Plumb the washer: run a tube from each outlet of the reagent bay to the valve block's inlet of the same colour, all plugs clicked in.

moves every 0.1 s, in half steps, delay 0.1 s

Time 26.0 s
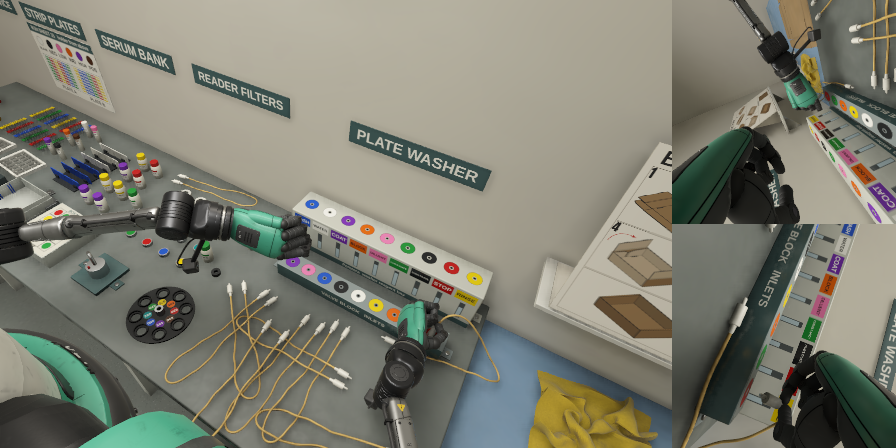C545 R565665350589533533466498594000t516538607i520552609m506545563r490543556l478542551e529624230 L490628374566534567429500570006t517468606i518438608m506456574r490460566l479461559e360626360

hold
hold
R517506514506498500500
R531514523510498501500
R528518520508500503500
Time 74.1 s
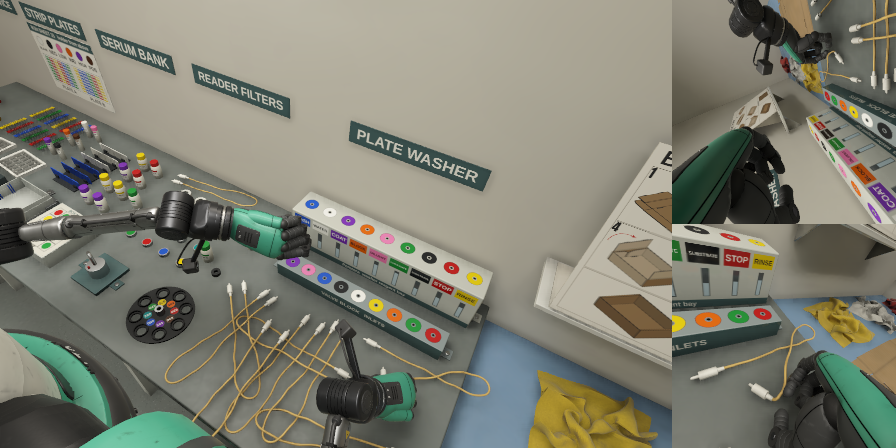C545 R535683322496596527599500515006t518532607i518562608m507544574r490540566l478539559e489647223 L490628374566534567429500570006t517468606i518438608m506456574r490460566l479461559e360626360

hold
hold
hold
hold
hold
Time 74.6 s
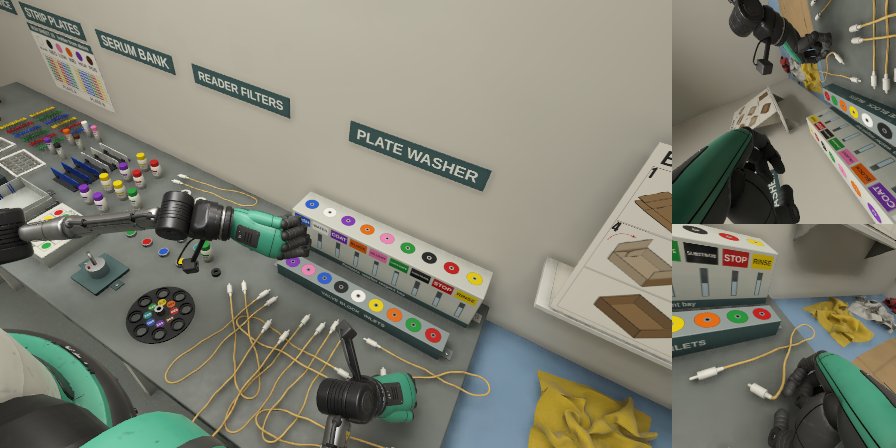C545 R535683322496596527599500514006t518532607i518562608m507544574r490540566l478539559e489647222 L490628374566534567429500570006t517468606i518438608m506456574r490460566l479461559e360626360

hold
hold
hold
hold
hold
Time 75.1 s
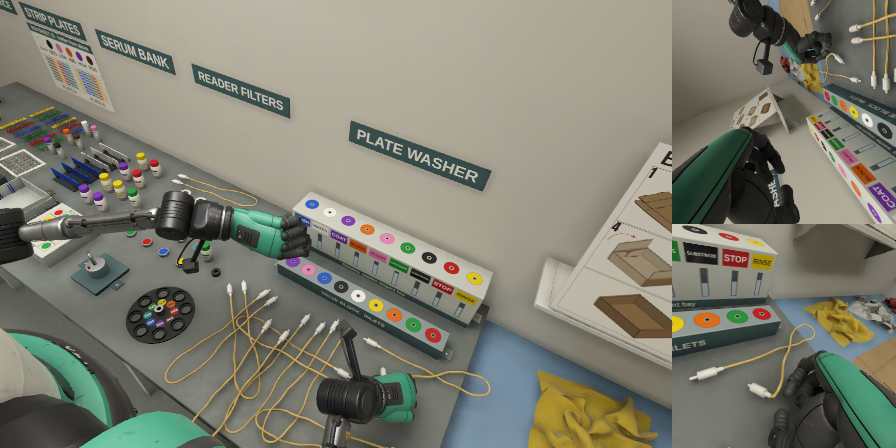C545 R535683322496596527599500514006t518532607i518562608m507544574r490540566l478539559e489647222 L490628374566534567429500570006t517468606i518438608m506456574r490460566l479461559e360626360

hold
R501502501496520501500
R503506503492540500500
R503508506490550501500
R501512504490546501500
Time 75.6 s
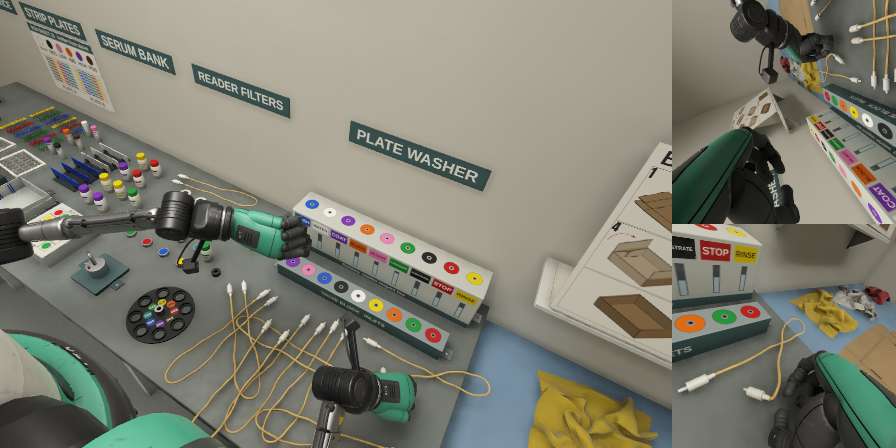C545 R535684322501597523600501491006t518532607i518562608m507544574r490540566l478539559e484651232 L490628374566534567429500570006t517468606i518438608m506456574r490460566l479461559e360626360

R500514503494530500500
R500514500e501502513
hold
hold
hold
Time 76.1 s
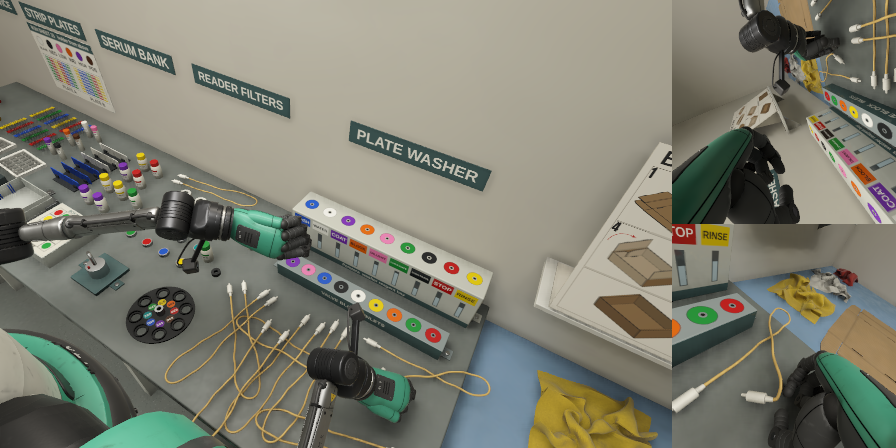C545 R536687322504598520598500478006t518532607i518562608m507544574r490540566l478539559e483652236 L490628374566534567429500570006t517468606i518438608m506456574r490460566l479461559e360626360

R500500500
hold
R500504500
R500506500
R500508500
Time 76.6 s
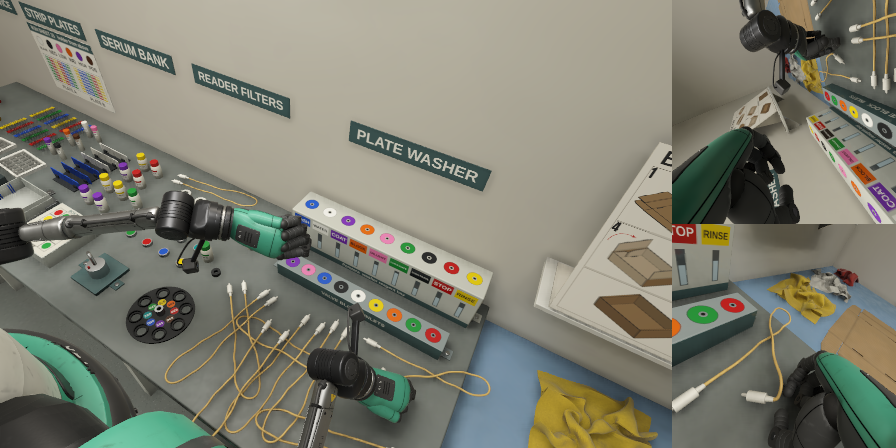C545 R536687322504598520598500478006t518532607i518562608m507544574r490540566l478539559e483652236 L490628374566534567429500570006t517468606i518438608m506456574r490460566l479461559e360626360

R500510500
R500510500
R500508500
R500500500
hold
hold
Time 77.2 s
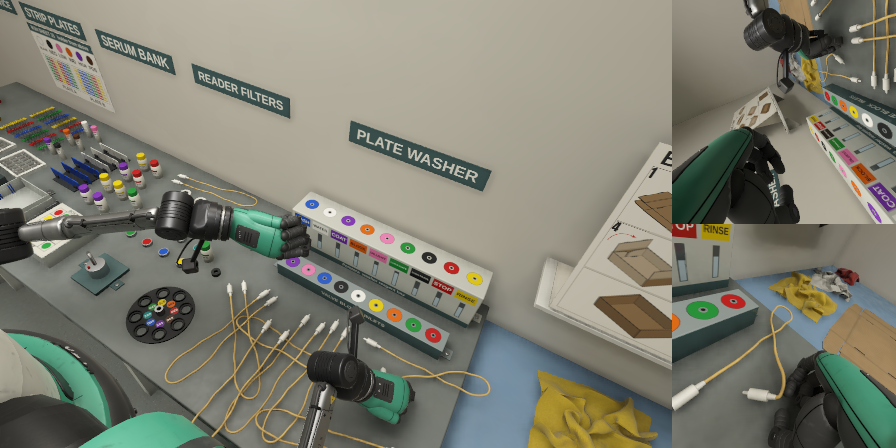C545 R536689322505598521598500478006t518532606i518562608m507544574r490540566l478539559e483652236 L490628374566534567429500570006t517468606i518438608m506456574r490460566l479461559e360626360

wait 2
Rt499500500
R500498500i499499500
R499496504
R499494510
R500494514
R501492516t501500500
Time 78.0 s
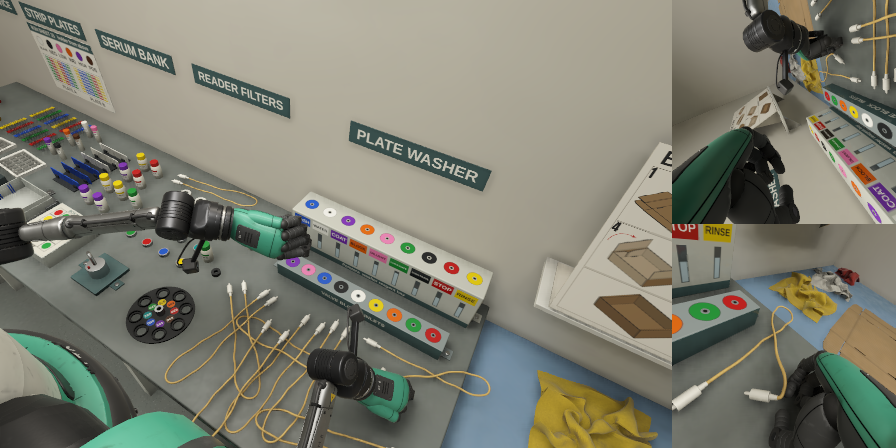C545 R535688323504598520598500478006t517532606i518562608m507544574r490540566l478539559e483653237 L490628374566534567429500570006t517468606i518438608m506456574r490460566l479461559e360626360

R500492514
R500494511
hold
hold
hold
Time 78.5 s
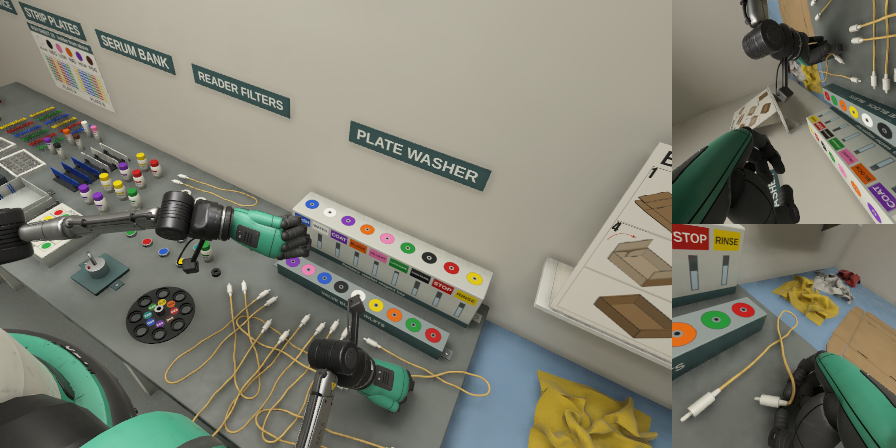C545 R536687326504598520598500478006t518532606i518562608m507544574r490540566l478539559e483653241 L490628374566534567429500570006t517468606i518438608m506456574r490460566l479461559e360626360

R500498500t500505500i501495500
hold
Ri501495500
R500498500i501495500
Ri500495500
Rt499501500i500495500
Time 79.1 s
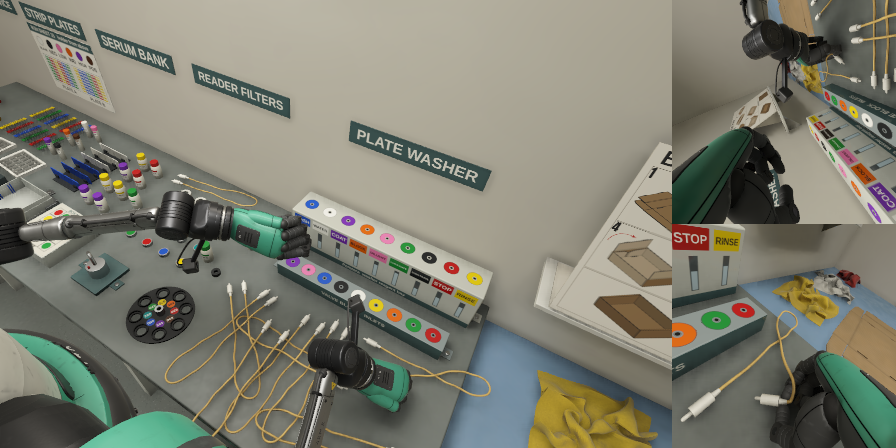C545 R536687326504598520598500478000t518536607i519556608m507544574r490540566l478539559e483653241 L490628374566534567429500570006t517468606i518438608m506456574r490460566l479461559e360626360

Rt500500499i500498499
Rt500504498i501496498m500500497r500500497l501500498
Ri501495497
Rm500500497r500500497l501500497
R500498500t501505497i501495497m500500497r500500497
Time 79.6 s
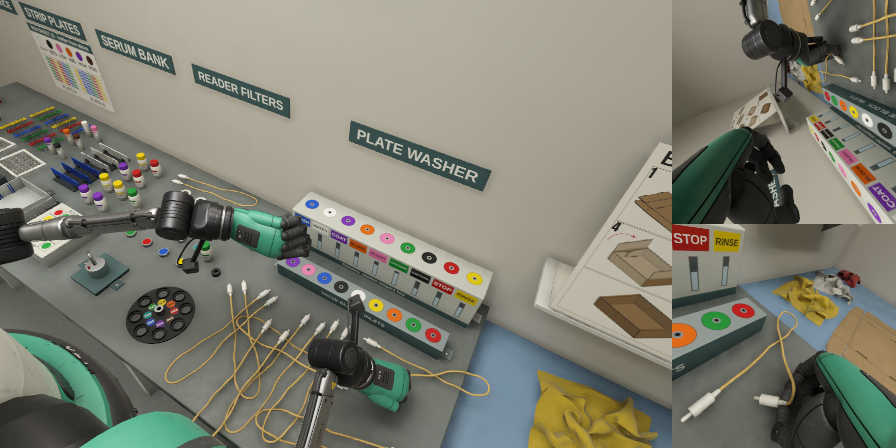C545 R536687326504598521598500478000t517536606i519552608m507544572r490540564l479539558e483653241 L490628374566534567429500570006t517468606i518438608m506456574r490460566l479461559e360626360

R500492500497500500500t501510495i502492495m500500497r500500497l500500498
R499482501494498500500t502513493i503488493m500500497r500500497l500500498
R494464509490494501500t502513493i503488493m500500497r500500497l500500498
R487450518483488503500t502513492i503488492m500500497l500501498
R472440540476476502500t502514492i503488492m500500497r500501498l500501498
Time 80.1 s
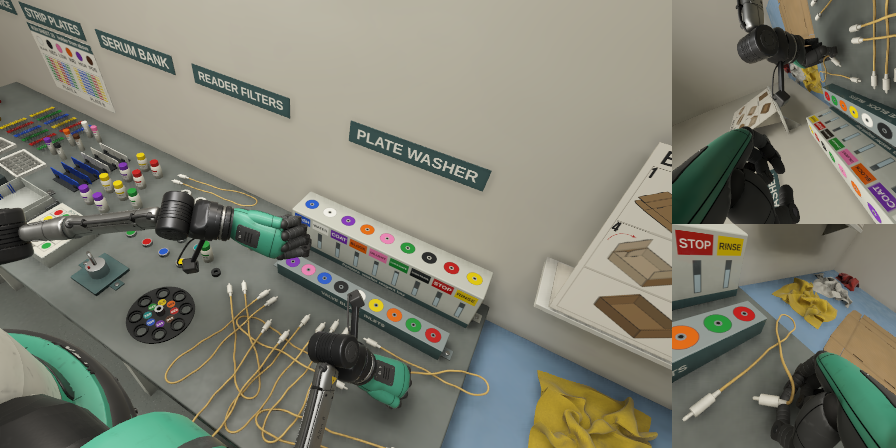C545 R535681327503599515598500481000t518537606i519551607m507544567r490540559l479540554e486653245 L490628374566534567429500570006t517468606i518438608m506456574r490460566l479461559e360626360

R459434558470464502500m500500497r500501498l500501498
R452434574466454500500t501514493l500501498
R456438575466448497500t501515491i503486491m500501498r500501499
R485450555467448496500t502517490i504485490l500501499e550472563
R524464530469452494500t502518489i504484488r499501499
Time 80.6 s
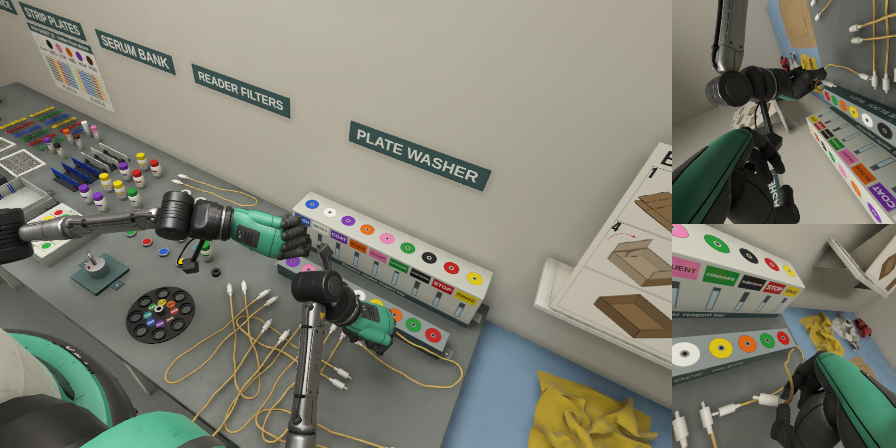C545 R525666341503600490599499513000t518538605i519551607m507545563r490541557l478541551e493650263 L490628374566534567429500570006t517468606i518438608m506456574r490460566l479461559e360626360

R569480501470454490500r499501499
R598492481473456487500t501516491i503485490
R613496471476458487500t501517490r500501499
R616496471476458485500t502518490i504484489
R616496471479458482500
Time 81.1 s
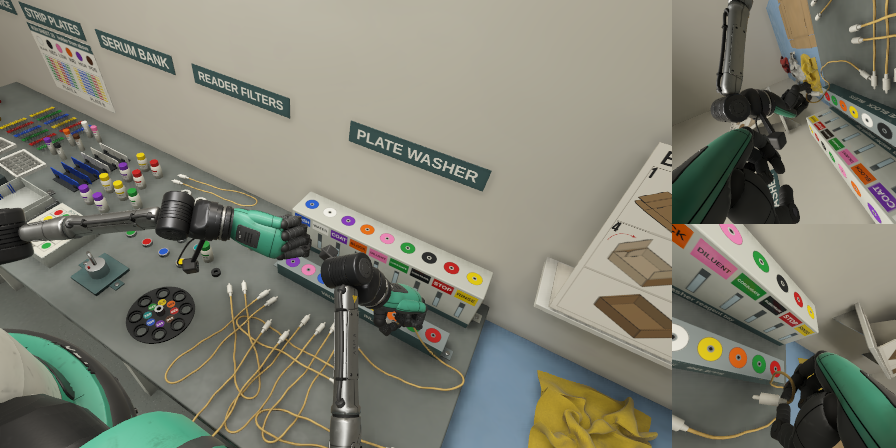C545 R544661341519593468585500552000t519538605i520551607m507545563r490542556l478542551e509643263 L490628374566534567429500570006t517468606i518438608m506456574r490460566l479461559e360626360

R613496471480458480500
R596498477480454477500
R573500486482448473500
R533504501484438468500
R496506516487428465500e528466426
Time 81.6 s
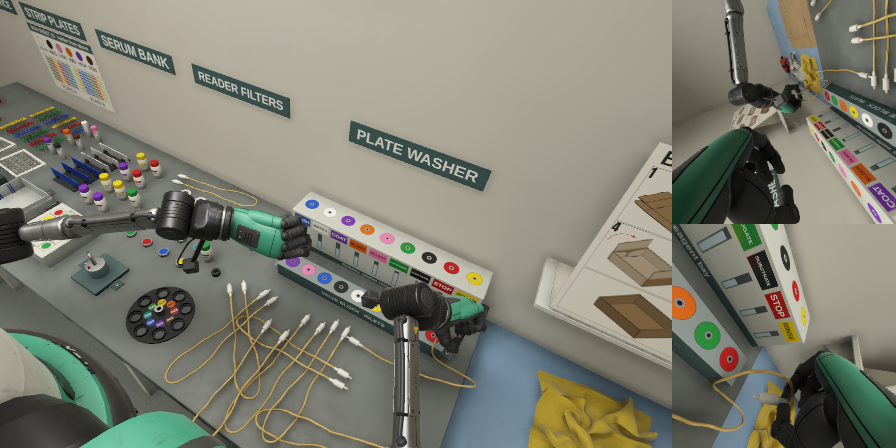C545 R572659334550579465557500582000t519539605i519551607m507545563r490543556l478542551e522635249 L490628374566534567429500570006t517468606i518438608m506456574r490460566l479461559e360626360

R469508526490420462500e525460424
R456510530494418460500e522458429
R459512533500422460500
R470516533504432465500
R490518533507452473500
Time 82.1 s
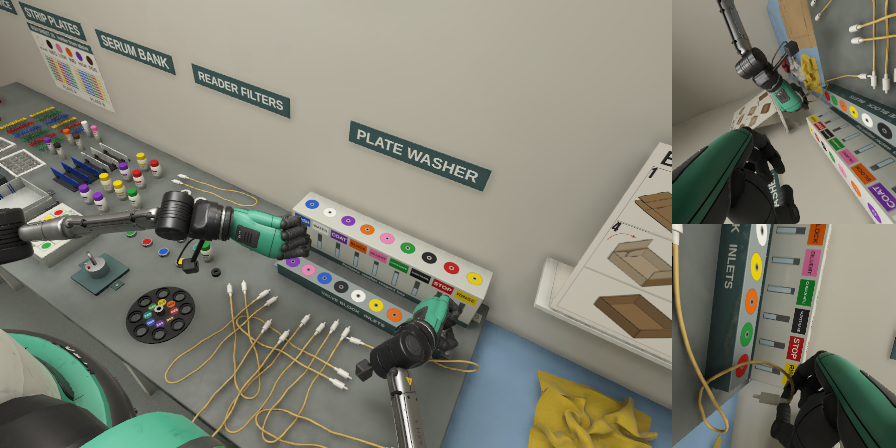C545 R568660343585552507492500600000t519539605i519551607m507545563r490543556l478542551e528625231 L490628374566534567429500570006t517468606i518438608m506456574r490460566l479461559e360626360

R506520531507470482500
R514516525504486490500
R514510517503496494500
R509506508
hold
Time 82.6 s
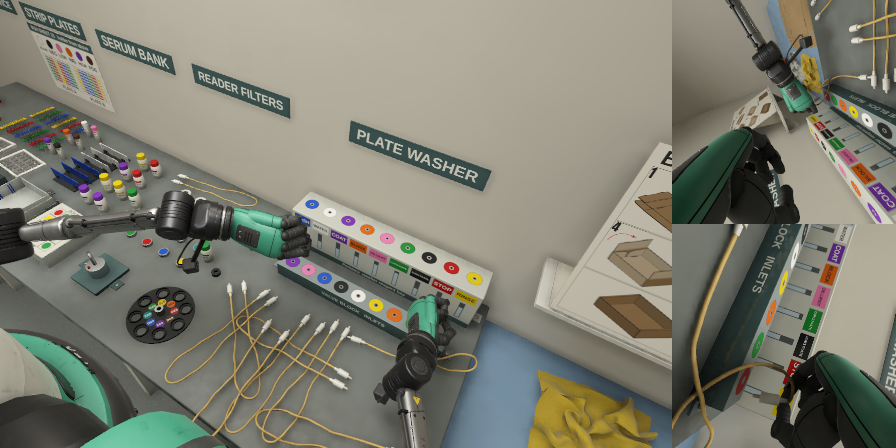C545 R569664350587538530467500594000t519539605i519551607m507545563r490543556l478542551e528626231 L490628374566534567429500570006t517468606i518438608m506456574r490460566l479461559e360626360

R500498500500500500500
R499498499
hold
hold
hold
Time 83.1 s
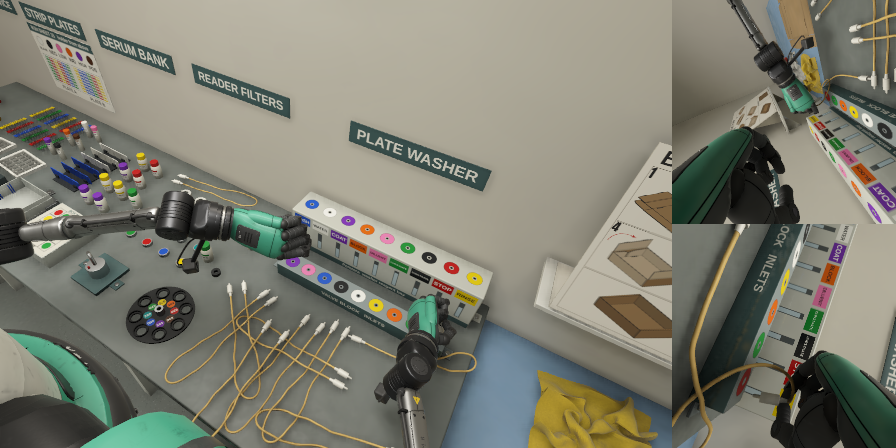C545 R569664351587538531467500594000t519539605i519551607m507545563r490543556l478542551e527627231 L490628374566534567429500570006t517468606i518438608m506456574r490460566l479461559e360626360

hold
hold
hold
hold
hold
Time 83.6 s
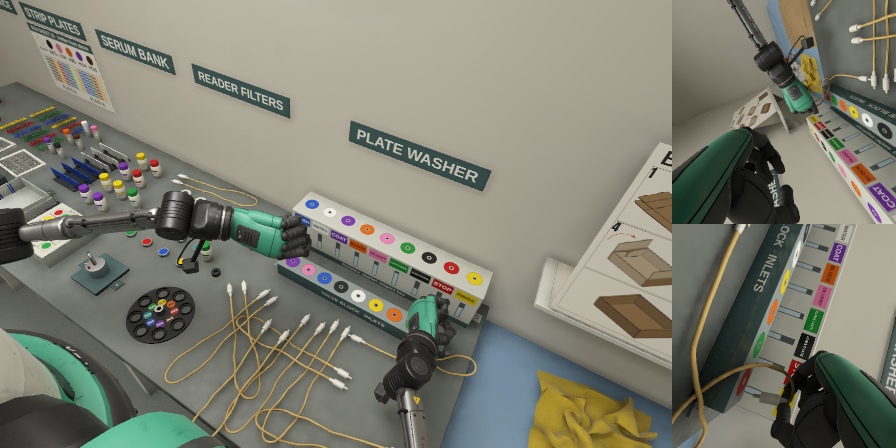C545 R569664351587538531467500594000t519539605i519551607m507545563r490543556l478542551e527627231 L490628374566534567429500570006t517468606i518438608m506456574r490460566l479461559e360626360

hold
hold
hold
hold
hold
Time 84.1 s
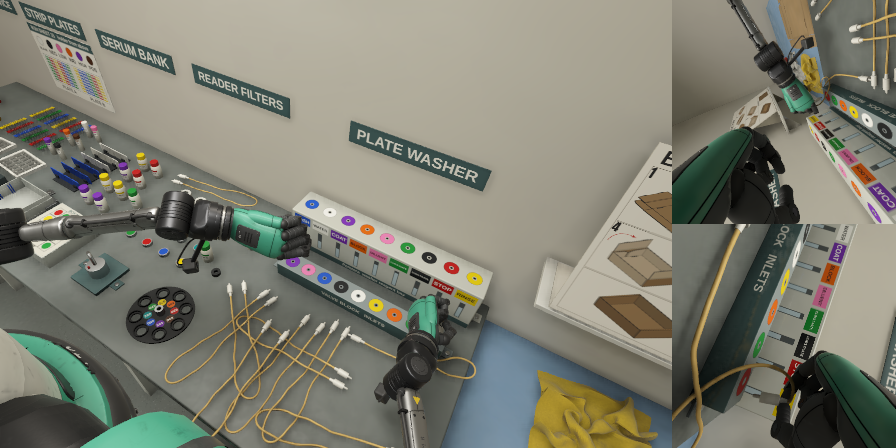C545 R569664351587538531467500594000t519539605i519551607m507545563r490543556l478542551e527627231 L490628374566534567429500570006t517468606i518438608m506456574r490460566l479461559e360626360

hold
hold
hold
hold
hold
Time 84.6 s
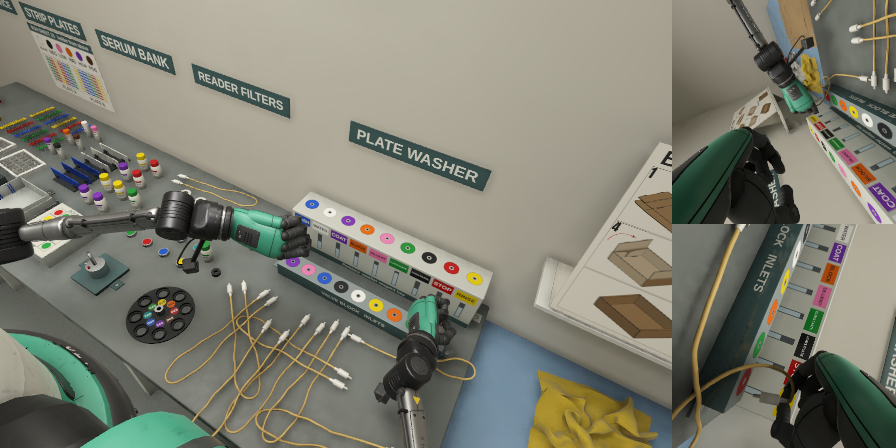C545 R569664351587538531467500594000t519539605i519551607m507545563r490543556l478542551e527627231 L490628374566534567429500570006t517468606i518438608m506456574r490460566l479461559e360626360

hold
hold
hold
hold
hold
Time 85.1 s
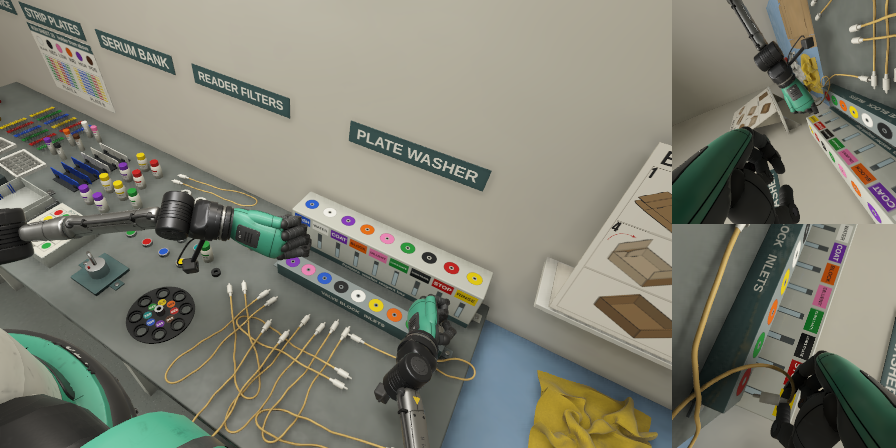C545 R569664351587538531467500594000t519539605i519551607m507545563r490543556l478542551e527627231 L490628374566534567429500570006t517468606i518438608m506456574r490460566l479461559e360626360

hold
hold
hold
hold
hold
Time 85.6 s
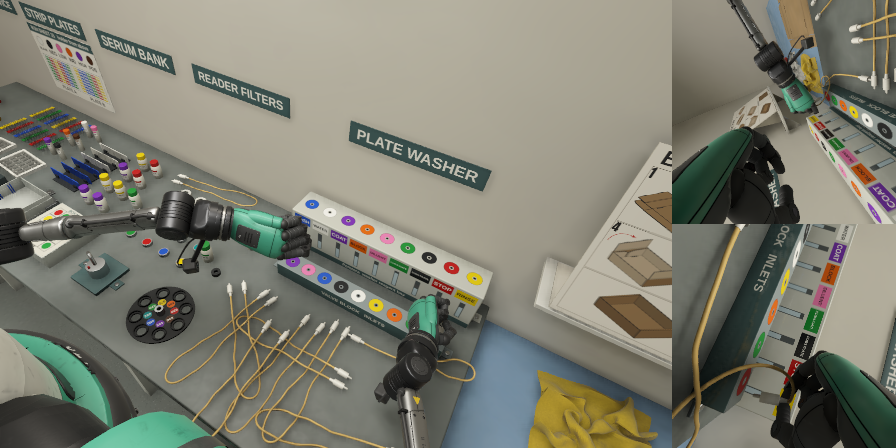C545 R569664351587538531467500594000t519539605i519551607m507545563r490543556l478542551e527627231 L490628374566534567429500570006t517468606i518438608m506456574r490460566l479461559e360626360

hold
hold
hold
hold
hold
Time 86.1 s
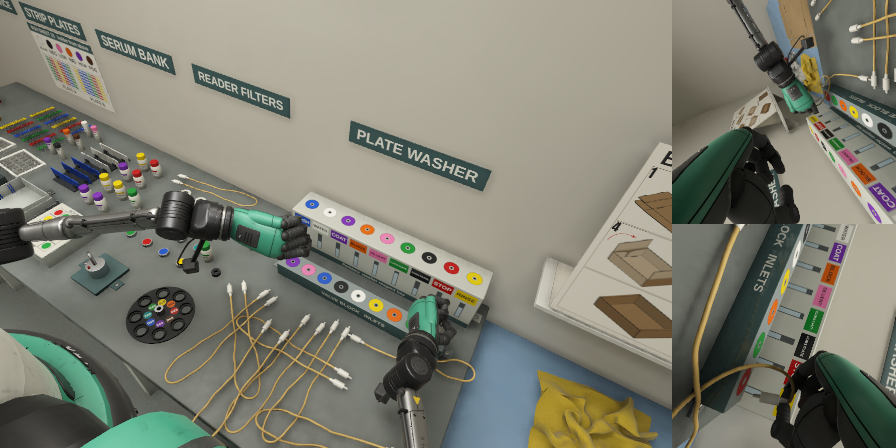C545 R569664351587538531467500594000t519539605i519551607m507545563r490543556l478542551e527627231 L490628374566534567429500570006t517468606i518438608m506456574r490460566l479461559e360626360

hold
hold
hold
hold
hold
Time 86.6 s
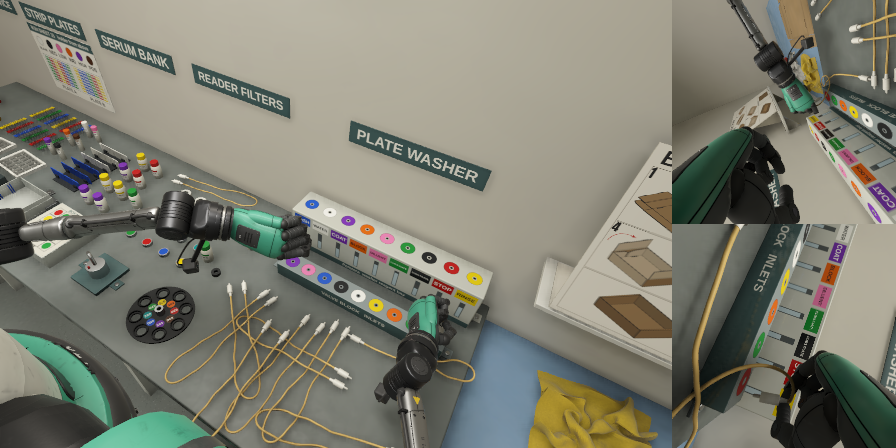C545 R569664351587538531467500594000t519539605i519551607m507545563r490543556l478542551e527627231 L490628374566534567429500570006t517468606i518438608m506456574r490460566l479461559e360626360

hold
R494502503503500506500
R492506506506500511500
R493508504506500511500
R496508501503500508500
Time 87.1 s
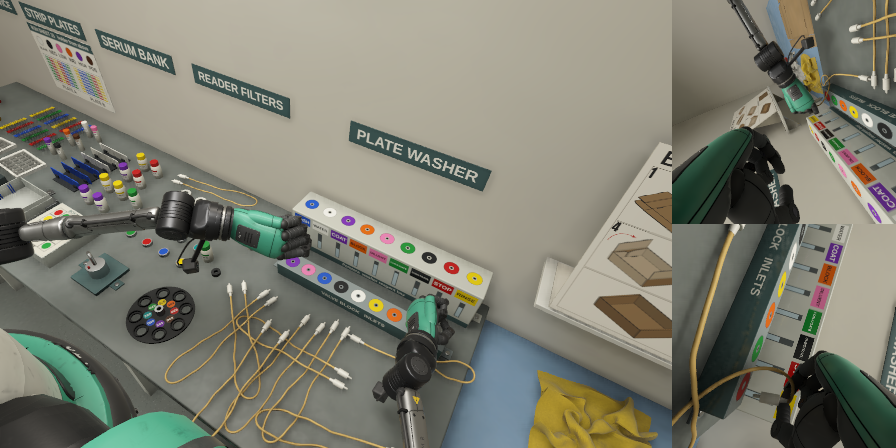C545 R568665351586541531467497594000t519539605i519551607m507545563r490543556l478542551e527627232 L490628374566534567429500570006t517468606i518438608m506456574r490460566l479461559e360626360

R497510500
R499512501
R499512501
R500510500
R499508499
